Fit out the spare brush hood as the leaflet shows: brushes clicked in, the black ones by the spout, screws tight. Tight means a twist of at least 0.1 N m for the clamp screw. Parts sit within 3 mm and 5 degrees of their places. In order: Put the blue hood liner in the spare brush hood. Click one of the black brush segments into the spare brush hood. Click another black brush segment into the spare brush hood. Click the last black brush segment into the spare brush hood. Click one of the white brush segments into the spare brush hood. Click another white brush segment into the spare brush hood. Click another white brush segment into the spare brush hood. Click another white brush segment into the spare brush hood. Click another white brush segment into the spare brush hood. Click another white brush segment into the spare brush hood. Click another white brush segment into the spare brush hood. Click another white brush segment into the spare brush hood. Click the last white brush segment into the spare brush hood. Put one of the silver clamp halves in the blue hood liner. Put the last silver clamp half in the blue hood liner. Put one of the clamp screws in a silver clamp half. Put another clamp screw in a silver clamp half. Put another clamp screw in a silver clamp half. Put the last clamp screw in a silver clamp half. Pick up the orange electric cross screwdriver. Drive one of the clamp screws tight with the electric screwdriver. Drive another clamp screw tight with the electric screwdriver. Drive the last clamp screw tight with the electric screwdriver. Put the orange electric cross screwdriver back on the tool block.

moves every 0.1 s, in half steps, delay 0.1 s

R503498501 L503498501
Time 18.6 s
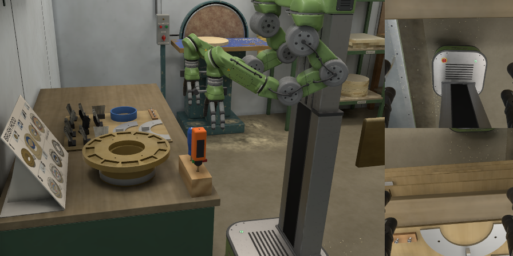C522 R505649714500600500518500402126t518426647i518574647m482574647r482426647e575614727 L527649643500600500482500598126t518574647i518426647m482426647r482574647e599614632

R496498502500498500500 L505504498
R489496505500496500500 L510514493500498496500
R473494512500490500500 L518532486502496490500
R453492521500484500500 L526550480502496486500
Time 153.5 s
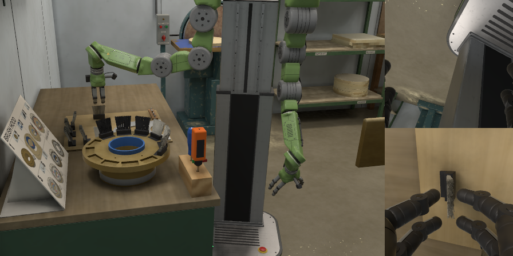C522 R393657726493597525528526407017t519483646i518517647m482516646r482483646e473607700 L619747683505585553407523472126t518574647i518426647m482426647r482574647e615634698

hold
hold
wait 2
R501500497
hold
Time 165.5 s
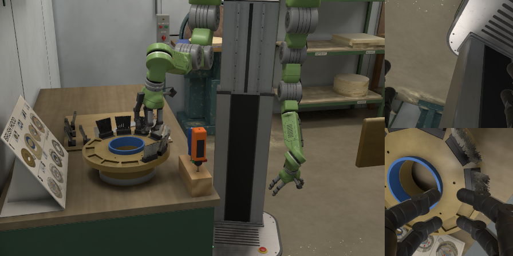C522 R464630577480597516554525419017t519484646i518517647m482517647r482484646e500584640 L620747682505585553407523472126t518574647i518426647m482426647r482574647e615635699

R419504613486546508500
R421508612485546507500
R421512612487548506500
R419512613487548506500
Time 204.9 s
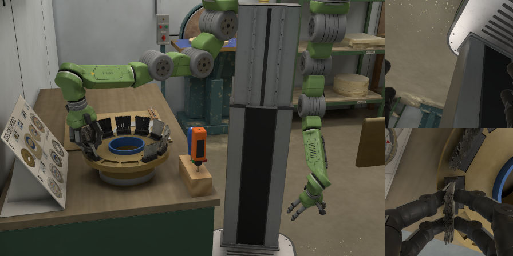C522 R419647569513598514572481567002t518493644i518511645m482511645r482493644e473585605 L631747632505585553407523472126t518574647i518426647m482426647r482574647e626635648

hold
hold
R503492503t500520489i500468481m500469482r500530482
R503494503t500507497i500488495m500488495r500511495
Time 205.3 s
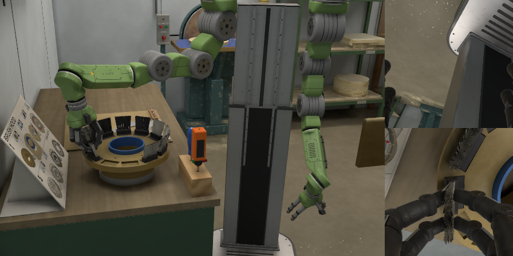C522 R419646569514598514572481567002t518493644i518511645m482510645r482493644e474585605 L630747632506585553407523472126t518574647i518426647m482426647r482574647e626635649

Rt500499500i500500501m500500501r500500501
Rt500499500i500501500m500501500r500499500
Rt500499499i500502499m500502499r500499499
R503498503t500499499i500502499m500502499r500499499
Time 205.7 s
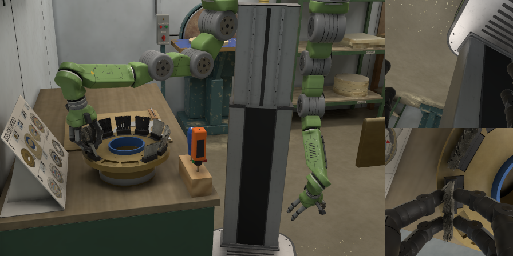C522 R419646569513598514572481567007t518490645i518513646m482512646r482489645e473585605 L631747632505585553407523472126t518574647i518426647m482426647r482574647e626634648

Rt500499499i500502499m500502499
Rm500501500
R503492501i500501500
R500484500
R499470498r500501499
R499458498
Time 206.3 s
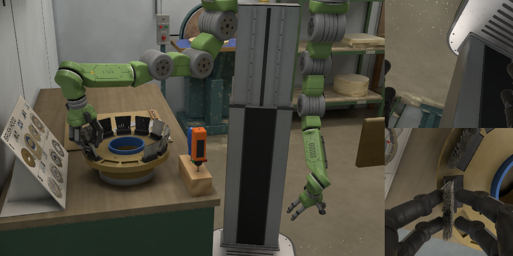C522 R419645569513598514572481567011t518488644i518515645m482514645r482488645e473584605 L631747632505585553407523472126t518574647i518426647m482426647r482574647e626635648

R498450496e493478494
R499448498t500502499r500503498e493478494
R500460500t500499501i500501501m500501501r500499501
R501472502t500497502i500502501m500502501r500496502
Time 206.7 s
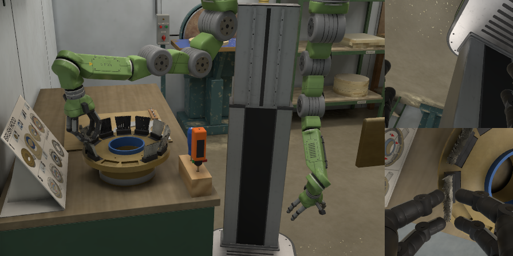C522 R418636568513598514572481567010t518488644i518515645m482514645r482489644e472579604 L631747632505585553407523472126t518574647i518426647m482426647r482574647e626635649

Rt500496502m500502501r500495502
R501494502t500497501
Rt500497501m500502501
hold
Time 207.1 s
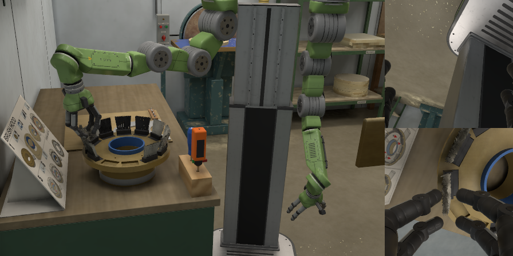C522 R417632568513598514572481567015t518485646i518516646m482516646r482485646e472577604 L631747632505585553407523472126t518574647i518426647m482426647r482574647e626635648

Rm500501500
Rr500499501
R503498503
R504498505
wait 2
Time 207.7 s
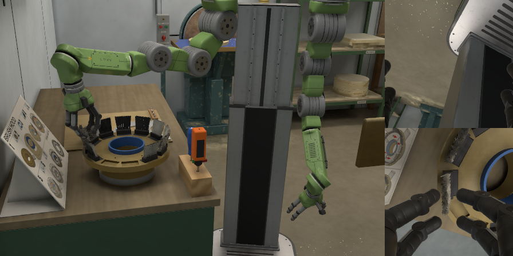C522 R418632568513598514572481567017t518483647i518516646m482517646r482483647e472577604 L631747632505585553407523472126t518574647i518426647m482426647r482574647e626635648

hold
B501500496
B502501484
B505503467
B507504451
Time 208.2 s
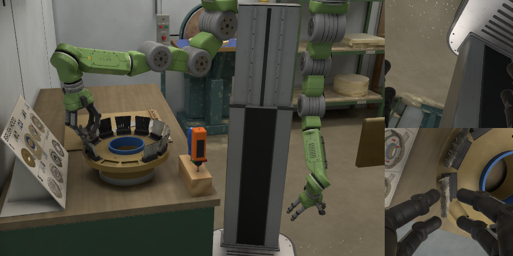C522 R416632571513598514573481565017t518483647i518516646m482517646r482483647e471577606 L630747631506585553406523474126t518574647i518426647m482426647r482574647e626635647

B509504439
B510504434
B510504434
B509504439
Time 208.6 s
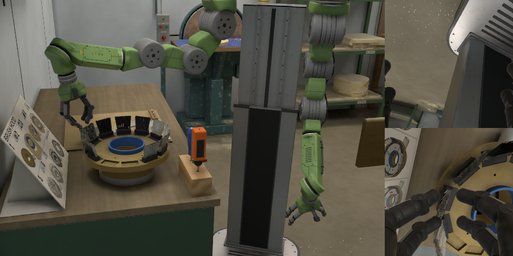C522 R405632595515598511583481552017t518483647i518516646m482517646r482483647e465577621 L626747619515585551403523490126t518574647i518426647m482426647r482574647e625635636

B508504449
B506503464
B503502482
hold
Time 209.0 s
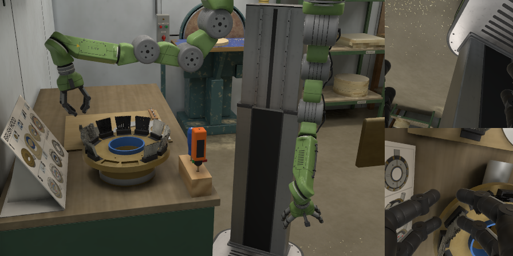C522 R398632621517598508590481539017t518483647i518516646m482517646r482483647e462577635 L620746610523585548403523505126t518574647i518426647m482426647r482574647e621635625

hold
hold
hold
hold
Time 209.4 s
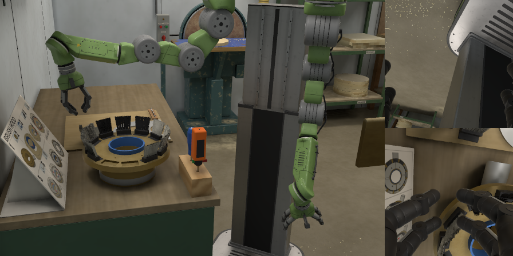C522 R398632621517598508590481539017t518483647i518516646m482517646r482483647e462577636 L620747609523585548403523506126t518574647i518426647m482426647r482574647e621635625

R502500495
hold
hold
hold
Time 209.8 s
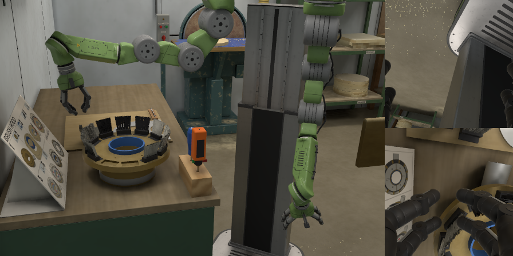C522 R398632621517598508590481539017t518483647i518516646m482517646r482483647e462577636 L620747609523585548403523506126t518574647i518426647m482426647r482574647e621635625

R499502507
R496506520500502500500
R490516535499504503500
R484528553499506503500
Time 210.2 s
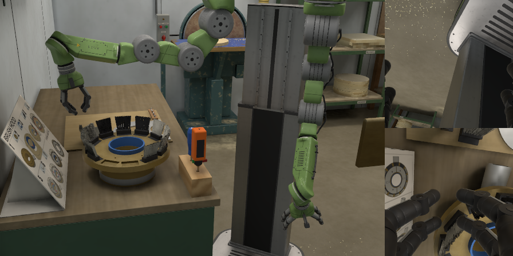C522 R397632623517598508591481538017t518483647i518516646m482517646r482483647e462577637 L620747609523585548403523506126t518574647i518426647m482426647r482574647e621635625

R478542573499508503500
R472550585499510503500
R471562587498510505500
R472568580498510505500
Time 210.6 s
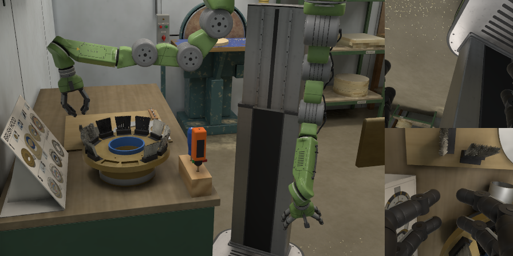C522 R392641638516599506593483533017t518483647i518516646m482517646r482483647e459583644 L620747609523585548403523506126t518574647i518426647m482426647r482574647e621635625

R479564566500508504500
R483552551500506504500
R491536533
R497522517
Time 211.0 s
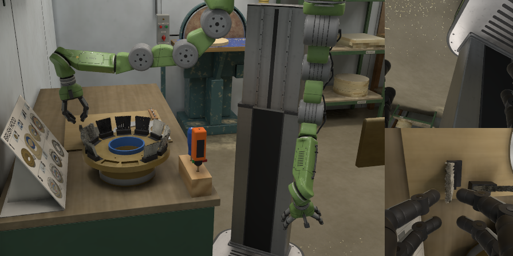C522 R387654653515599504595485527017t518483647i518516646m482517646r482483647e456588652 L620747609523585548403523506126t518574647i518426647m482426647r482574647e621635625

R501510506
hold
hold
hold
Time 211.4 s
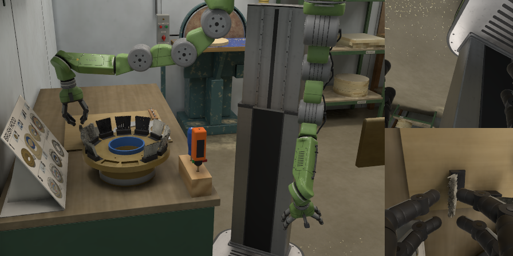C522 R386657656514599504595486527017t518483647i518516646m482517646r482483647e455589653 L620747609523585548403523506126t518574647i518426647m482426647r482574647e621635625

hold
hold
R505500496
R504502494
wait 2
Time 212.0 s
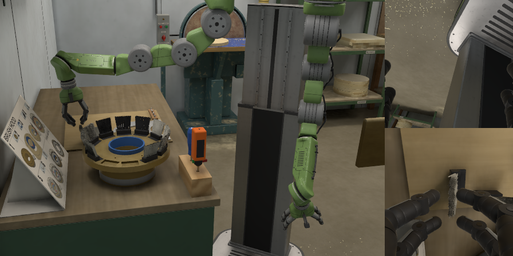C522 R386657655513599504595486527017t518483647i518516646m482517646r482483647e455589653 L620747609523585548403523506126t518574647i518426647m482426647r482574647e621635625

hold
R507510501500504500500
R512524503
R518538505500504500500
R518544505
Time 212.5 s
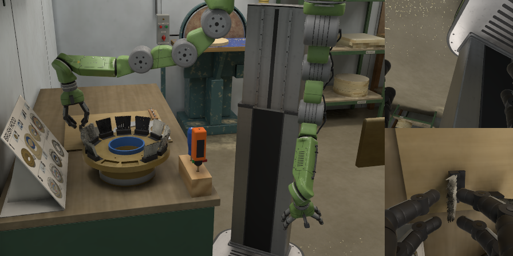C522 R387661656514599504596486525017t518483647i518516646m482517646r482483647e456591654 L620747609523585548403523506126t518574647i518426647m482426647r482574647e621635625

R516538502500502500500
R511524500
hold
hold
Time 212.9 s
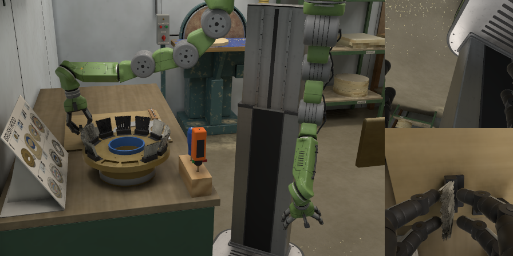C522 R389668657514599503596486524017t518483647i518516646m482517646r482483647e458595654 L620747609523585548403523506126t518574647i518426647m482426647r482574647e621635625

hold
Rt500506500i500496500m500495500r500506500
hold
Rt500506500i500495500r500506500
Rt500506500i500495500m500495500r500506500
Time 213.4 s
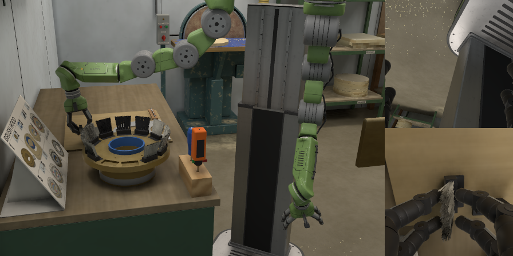C522 R389668657514599503596486524011t518487647i518514646m482514647r482486647e458595654 L620747609523585548403523506126t518574647i518426647m482426647r482574647e621635625

Rt500506500i500495500m500495500r500506500
Rt500501499i500499500m500499500r500502499
Rt500512493i500482491m500483491r500518490
Rt500523485i500467479m500467479r500533478
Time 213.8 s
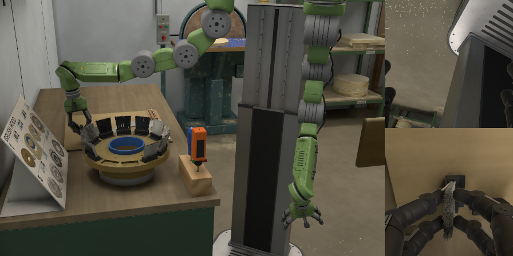C522 R389667657514599503596486524006t518491648i518512647m482512647r482490648e458595654 L620747609523585548403523506126t518574647i518426647m482426647r482574647e621635625

Rt500531480i500458469m500458469r500542468
R503500497t500529481r500541470
R503496497i500459471m500460471r500540471
R503488497
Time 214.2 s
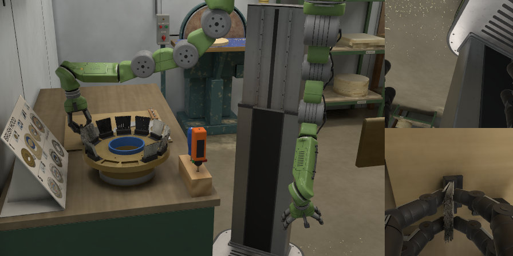C522 R389668657514599503596486524002t518493645i518510646m482510646r482492646e458595654 L620747609523585548403523506126t518574647i518426647m482426647r482574647e621635625

R504472498t500528482
R504452498
R506432493
R511416484500496500500
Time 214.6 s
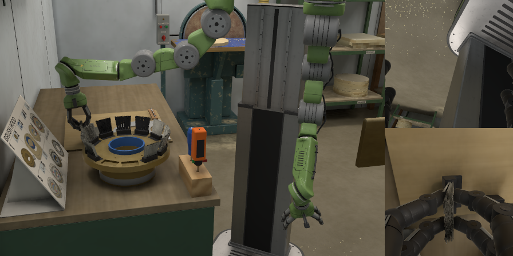C522 R389662657513599503596486524002t518493645i518510646m482510646r482492646e459594654 L620747609523585548403523506126t518574647i518426647m482426647r482574647e621635625

R517410468500490500500
R523410448499486498500
R530416425499480498500
R536422405499472498500
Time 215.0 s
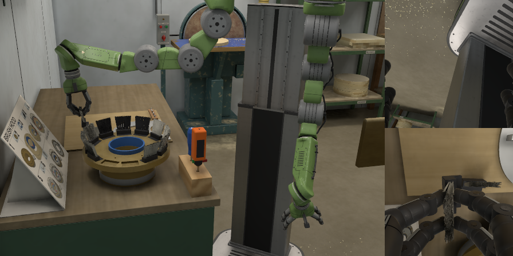C522 R392644651512599503595487530002t518493645i518510646m482510646r482492646e462588651 L620747609523585548403523506126t518574647i518426647m482426647r482574647e621635625

R541432392499468498500
R543440385498468496500
R542448378498466496500
R542458374498464496500
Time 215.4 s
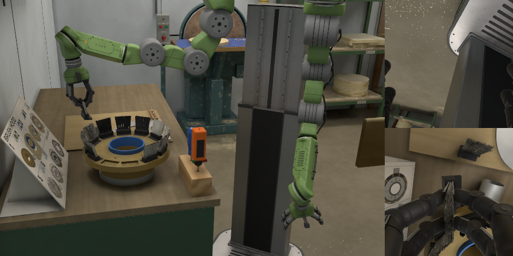C522 R399629630511599505586488549002t518493645i518510646m482510646r482492646e467580642 L620747609523585548403523506126t518574647i518426647m482426647r482574647e621635625

R544472373498464496500
R548484371497462497500
R552490372497462499500
R557494374497462499500
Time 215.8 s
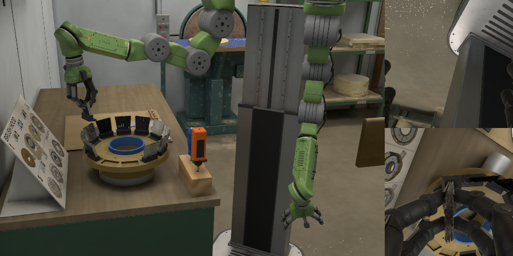C522 R409622604511599507570487571002t518493645i518510646m482510646r482492646e471574629 L620747609523585548403523506126t518574647i518426647m482426647r482574647e621635625

R563498377497464497500
R570500381497464497500
R570506392497466499500
R568518406497468499500
